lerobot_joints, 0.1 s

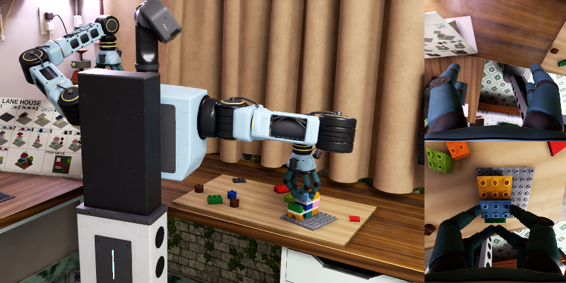R joints 89 100 -101 129 -98 82 -33, 324 -388 843, -1 -1 -100, -46 -89 2, 41, tips 19 -28 131, 19 29 131, -19 6 125, -19 -6 125. L joints 126 62 -100 90 107 -112 120, 452 349 1106, 0 0 -100, 0 -100 0, 112, tips 19 66 131, 19 -66 131, -19 -66 131, -19 66 131. Torso joints 631. Base. Camera -1283 -651 1453, 91 32 -27, 33 -94 1
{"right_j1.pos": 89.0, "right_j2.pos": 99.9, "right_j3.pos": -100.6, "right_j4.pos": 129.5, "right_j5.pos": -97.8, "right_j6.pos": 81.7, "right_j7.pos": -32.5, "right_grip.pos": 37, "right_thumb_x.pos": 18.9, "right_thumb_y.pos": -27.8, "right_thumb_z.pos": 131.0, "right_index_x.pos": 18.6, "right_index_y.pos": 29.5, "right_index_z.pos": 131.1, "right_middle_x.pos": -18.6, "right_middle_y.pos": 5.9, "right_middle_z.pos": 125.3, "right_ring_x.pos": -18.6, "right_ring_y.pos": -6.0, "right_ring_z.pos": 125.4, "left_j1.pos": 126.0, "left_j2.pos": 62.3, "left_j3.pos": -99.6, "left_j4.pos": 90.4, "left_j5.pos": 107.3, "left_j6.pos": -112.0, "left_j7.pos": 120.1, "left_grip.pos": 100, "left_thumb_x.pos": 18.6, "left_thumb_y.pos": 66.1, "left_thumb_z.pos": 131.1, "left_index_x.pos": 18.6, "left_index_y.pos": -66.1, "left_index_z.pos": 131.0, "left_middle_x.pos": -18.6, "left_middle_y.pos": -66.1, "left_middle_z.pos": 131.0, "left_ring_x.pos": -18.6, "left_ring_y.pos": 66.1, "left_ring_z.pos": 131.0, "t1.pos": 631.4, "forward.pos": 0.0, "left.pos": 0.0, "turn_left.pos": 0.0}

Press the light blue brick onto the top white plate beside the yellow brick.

{"right_j1.pos": 88.1, "right_j2.pos": 99.2, "right_j3.pos": -101.5, "right_j4.pos": 128.8, "right_j5.pos": -98.7, "right_j6.pos": 80.2, "right_j7.pos": -32.3, "right_grip.pos": 23, "right_thumb_x.pos": 18.9, "right_thumb_y.pos": -7.8, "right_thumb_z.pos": 125.0, "right_index_x.pos": 19.6, "right_index_y.pos": -3.6, "right_index_z.pos": 119.1, "right_middle_x.pos": -18.6, "right_middle_y.pos": -0.1, "right_middle_z.pos": 122.3, "right_ring_x.pos": -18.6, "right_ring_y.pos": 0.8, "right_ring_z.pos": 121.6, "left_j1.pos": 125.9, "left_j2.pos": 62.2, "left_j3.pos": -99.7, "left_j4.pos": 90.3, "left_j5.pos": 107.3, "left_j6.pos": -112.0, "left_j7.pos": 120.0, "left_grip.pos": 100, "left_thumb_x.pos": 18.6, "left_thumb_y.pos": 66.1, "left_thumb_z.pos": 131.1, "left_index_x.pos": 18.6, "left_index_y.pos": -66.1, "left_index_z.pos": 131.0, "left_middle_x.pos": -18.6, "left_middle_y.pos": -66.1, "left_middle_z.pos": 131.0, "left_ring_x.pos": -18.6, "left_ring_y.pos": 66.1, "left_ring_z.pos": 131.0, "t1.pos": 631.4, "forward.pos": -0.1, "left.pos": -0.1, "turn_left.pos": 0.0}
